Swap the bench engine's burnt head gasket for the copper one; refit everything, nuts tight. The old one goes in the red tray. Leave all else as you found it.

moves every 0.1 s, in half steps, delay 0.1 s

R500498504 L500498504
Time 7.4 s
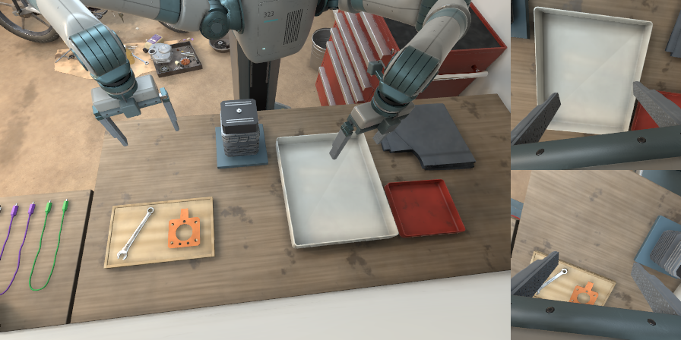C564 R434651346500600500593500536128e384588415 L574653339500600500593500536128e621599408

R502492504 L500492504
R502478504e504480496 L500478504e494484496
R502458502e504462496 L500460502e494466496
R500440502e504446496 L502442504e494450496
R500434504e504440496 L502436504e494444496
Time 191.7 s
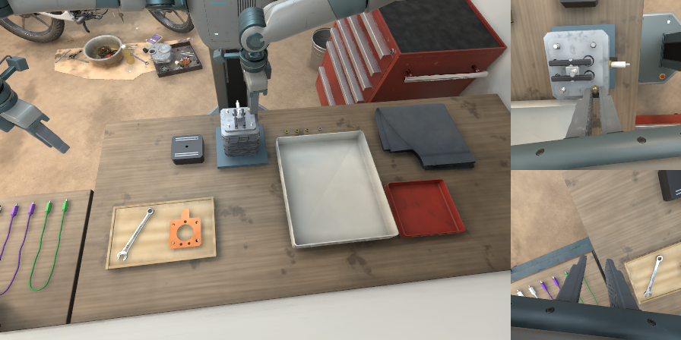C564 R373652337500600500591500459033e337597413 L503663380500600500469500595012e583570395

L495498508500350500500e464444525
L492498507500350500500e458442527
L492498505498358500500
L496498502498396500500
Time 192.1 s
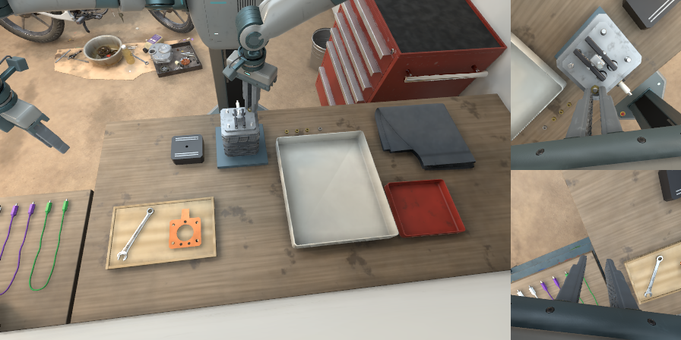C564 R373653337500600500591500459033e337597413 L502663381500600500408500540012e577560399

L498498500498448500510
L504498500498524500506
L508498499500586500500
L512498499500626500500e538554471
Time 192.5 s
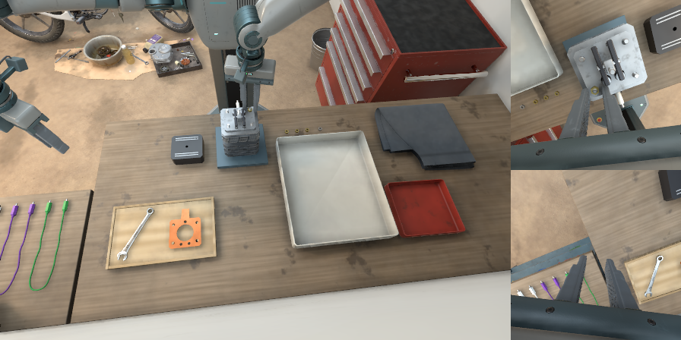C564 R373653337500600500591500459033e337597413 L501663381500600500402500518018e574556401

L510498497500642500500e536560469
L508498495500648500500e534558471
L506500496500648500500
L506498494500650500500
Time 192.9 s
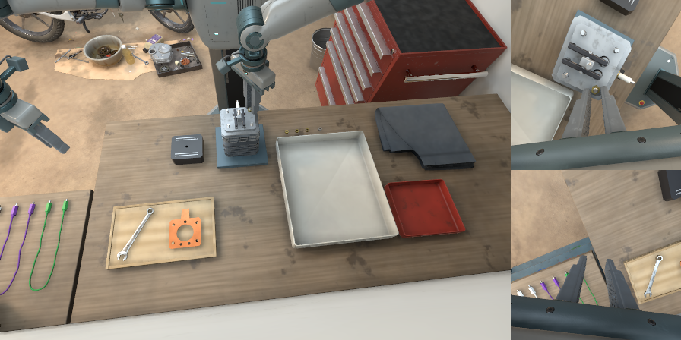C564 R374652337500600500591500459033e337597413 L503663380500600500435500576018e580564397

L504500494500650500500e522560472
L502498494500650500500
L500500494500642500500
L500498496500602500500
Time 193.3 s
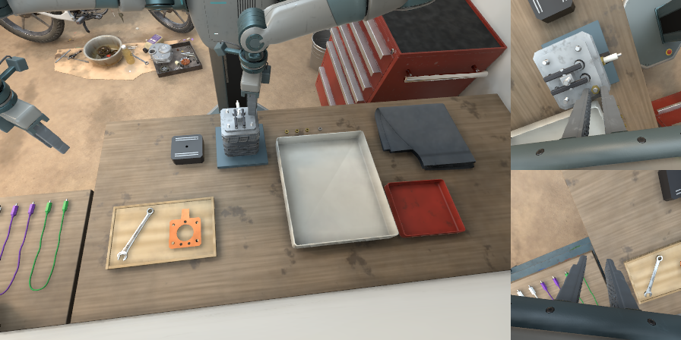C564 R373652337500600500591500459033e336597413 L503663379500600500513500599018e584574393

L500500498500550500482
L502498504500476500500e496488504
L503498508500416500500
L503498512498374500500
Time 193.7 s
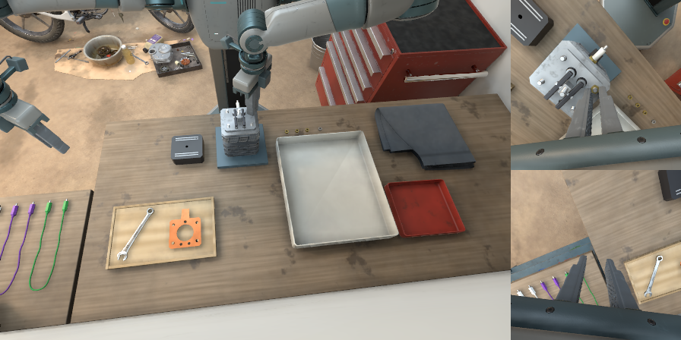C564 R373653337500600500591500459033e336597413 L503663378500600500544500590012e585578391

L501498512498358500500e484450521
L499498512498352500500e480446524
L497498510500350500500e474444524
L497498510500350502500e470444524
